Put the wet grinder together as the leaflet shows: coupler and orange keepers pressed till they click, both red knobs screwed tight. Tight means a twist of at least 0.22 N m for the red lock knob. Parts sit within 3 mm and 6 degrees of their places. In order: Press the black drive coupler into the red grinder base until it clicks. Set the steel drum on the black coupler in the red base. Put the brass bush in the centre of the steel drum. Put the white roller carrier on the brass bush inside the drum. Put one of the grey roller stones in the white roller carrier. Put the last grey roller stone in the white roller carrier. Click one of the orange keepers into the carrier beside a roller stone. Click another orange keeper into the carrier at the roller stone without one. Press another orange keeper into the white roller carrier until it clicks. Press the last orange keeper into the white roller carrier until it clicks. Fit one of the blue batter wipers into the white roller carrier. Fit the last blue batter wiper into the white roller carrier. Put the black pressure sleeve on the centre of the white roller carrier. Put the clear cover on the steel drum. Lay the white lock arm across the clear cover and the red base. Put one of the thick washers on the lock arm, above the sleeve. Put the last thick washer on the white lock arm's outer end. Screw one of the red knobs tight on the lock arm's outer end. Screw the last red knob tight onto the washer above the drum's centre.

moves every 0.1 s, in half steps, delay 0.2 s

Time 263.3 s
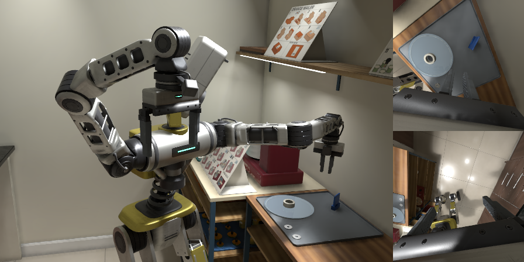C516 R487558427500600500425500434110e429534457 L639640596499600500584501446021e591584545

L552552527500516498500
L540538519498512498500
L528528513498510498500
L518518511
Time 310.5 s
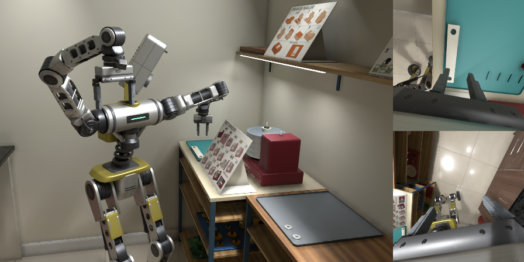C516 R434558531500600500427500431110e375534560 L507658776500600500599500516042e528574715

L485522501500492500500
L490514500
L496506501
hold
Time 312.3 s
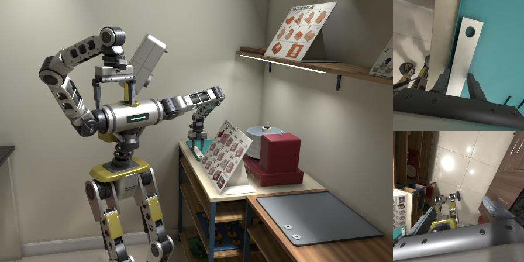C516 R434558531500600500427500431110e375534560 L502681776500600501597500523042e524581724

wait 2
L508500502498502500500
L512502502
L509508504
L504512503
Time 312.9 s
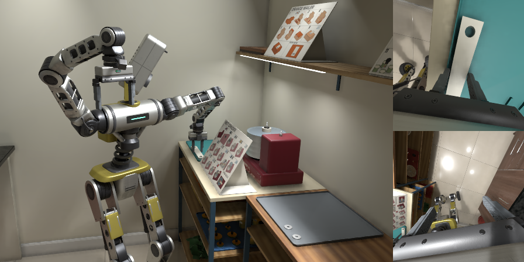C516 R433558531500600500427500431110e375534560 L503681776500600500597500523042e524582724

hold
hold
hold
hold
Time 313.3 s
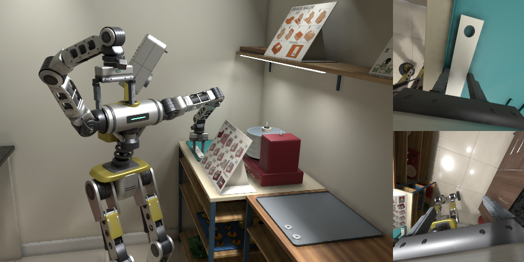C516 R434558531500600500427500431110e375534560 L504683777500600500597500523042e524583725

hold
L500500498
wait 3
L500500500500500500460
L500500500500500500460
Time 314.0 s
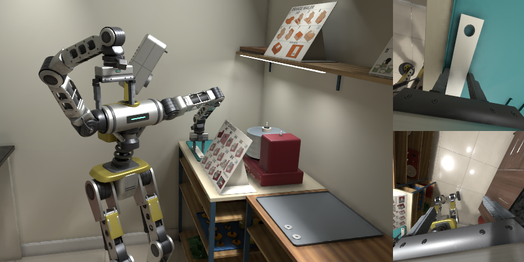C516 R434558531500600500427500431110e375534560 L504683777500600500597500523042e524582725

L502500500500500500463
hold
L500500500
hold
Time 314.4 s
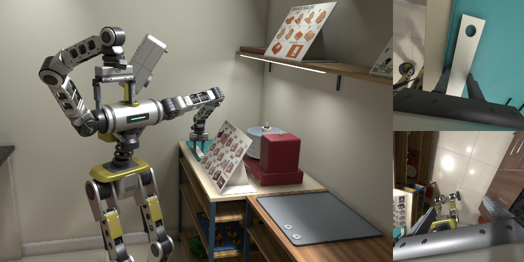C516 R434558531500600500427500431110e375534560 L504683777500600500597500523037e524582725

hold
L500480498
L503456496500504500500
L512428490500520500500
L520410482500536500500
L526396473500548500500
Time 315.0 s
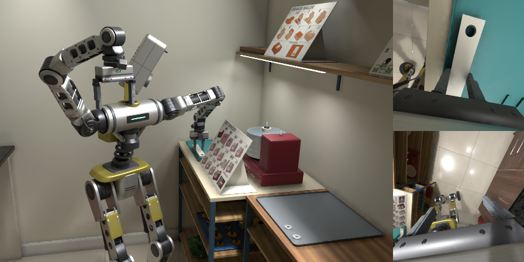C516 R434558531500600500427500431110e375534560 L504677776500600500598500520037e526578720

L529388469500554502500
L531382468500556502500
L533382468498556500500
L533382468498556500500
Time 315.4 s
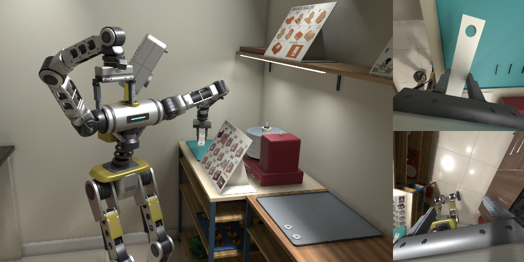C516 R434558531500600500427500431110e375534560 L510654770500600500599500484037e529566706

L531382468498558500500
L531382468500558500500
L533382468500556500500
L533382466500556500500
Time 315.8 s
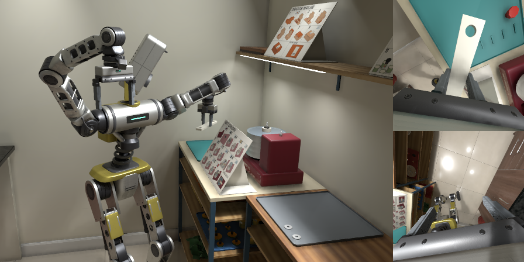C516 R434558531500600500427500431110e375534560 L517629763500600500583500445037e528556692

L533384466500558500500
L539390461500560500500
L544400456500562502500
L549426449498566502500
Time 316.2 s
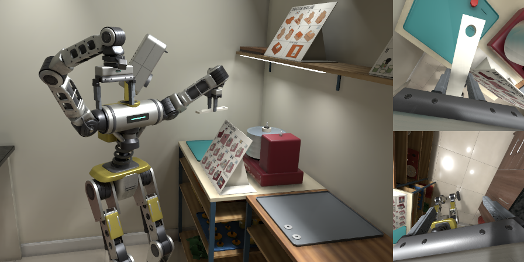C516 R434558531500600500427500431110e375534560 L524604756500600500553500415037e523546682

L554450448498568500500
L559472443500568500500
L561486439500566500500
L562496435500566500500
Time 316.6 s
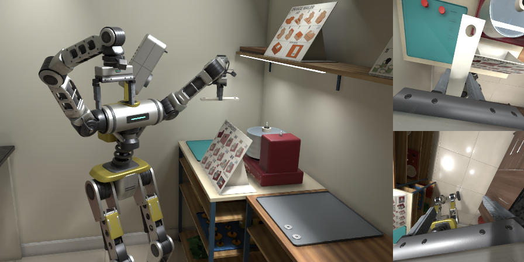C516 R434558531500600500427500431110e375534560 L535590745499600500506500400037e517541674

L562502435498568498500
L562506435498568498500
L564510436498568500500
L569516430500566500500
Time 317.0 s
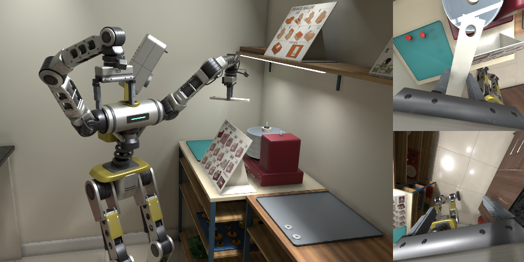C516 R434558531500600500427500431110e375534560 L548589731500600500457500410037e515540666

L575520423500564500500
L580522418500562500500
L580522418498556500500
L572522425498548498500
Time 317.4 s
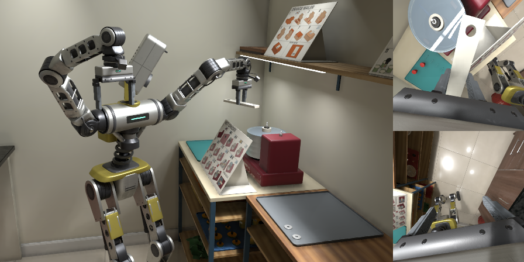C516 R434558531500600500427500431110e375534560 L563593716499600501420500440037e515542662

L560520437498540498500
L544514454498530500500
L531510468500520500500
L520506480500512500500
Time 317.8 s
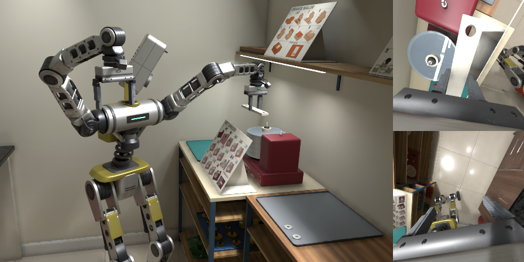C516 R434558531500600500427500431110e375534560 L578597701500600500404500471037e518546660

L513502486500508500500
L507500495
L502500498
hold
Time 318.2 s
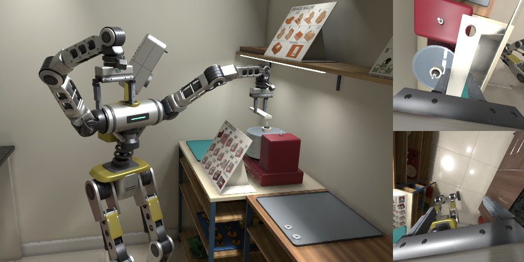C516 R434558531500600500427500431110e375534560 L582599697499600500402499479037e520548660

hold
hold
L514506501
L533516501
L551528502498500498500
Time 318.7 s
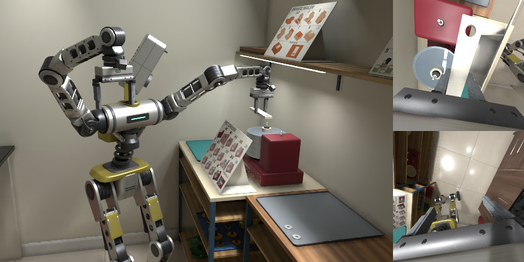C516 R434558531500600500427500431110e375534560 L582599696499600500402499479037e520548661

L559532500
L557534499
L551532500
L538528502
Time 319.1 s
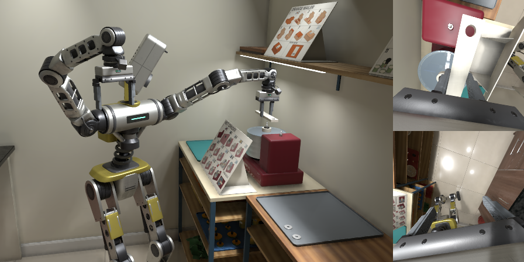C516 R434558531500600500427500431110e375534560 L593605697500600500402500479037e528556669

L527522499
L516514499500498498500
L508510500
L502514498
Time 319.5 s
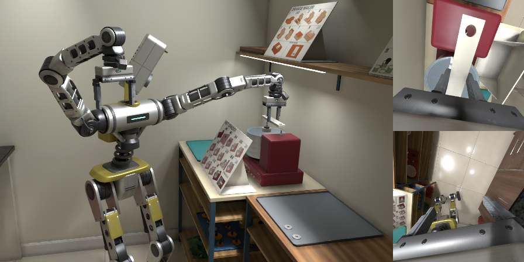C516 R434558531500600500427500431110e375534560 L600610697500600500402500479037e532563674

L500518500
L500518500
L500518500
L500522500
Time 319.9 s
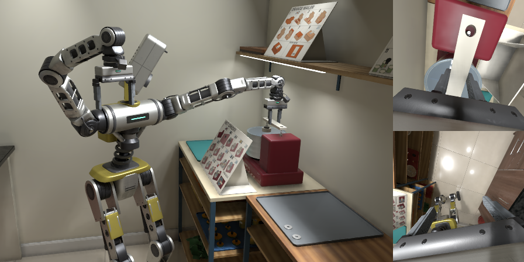C516 R434558531500600500427500431110e375534560 L601614697501600500402501478037e533564673

L500526500
L500524500
L500520500
L500518500
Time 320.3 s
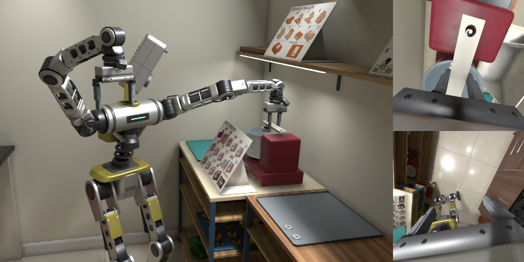C516 R434558531500600500427500431110e375534560 L601619697501600500402501479037e533566672

L500514500
hold
L500502500
hold
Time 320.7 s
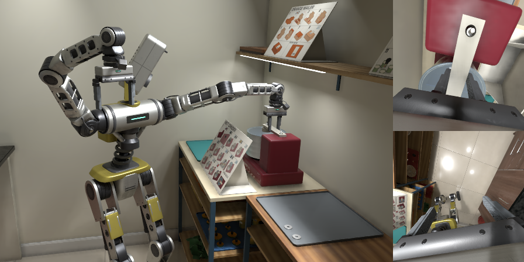C516 R433558531500600500427500431110e375534560 L601622697501600500402501479037e533567671

hold
L500502500498500500513
hold
hold
L500500500500500500500
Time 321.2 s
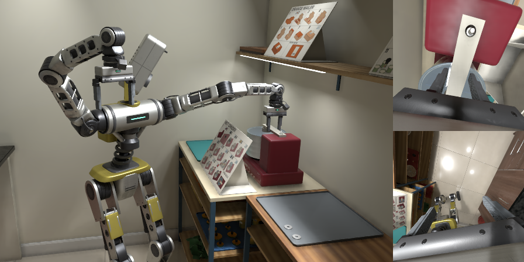C516 R434558531500600500427500431110e375534560 L601622697501600500402501479050e533567671

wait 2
L500480500
L498462500500494500500
L492462500500476500500
L486476499500456500500
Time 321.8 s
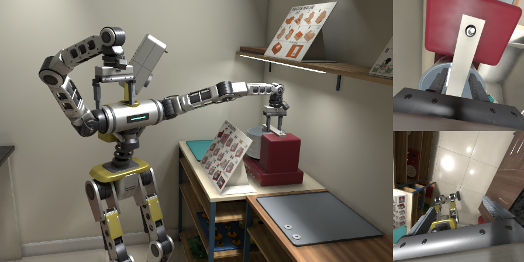C516 R434558531500600500427500431110e375534560 L601620697501600500402501478050e533565672

L482484496500442500500
L480488496500434500500
L480492498500432500500
L480492498500432502500
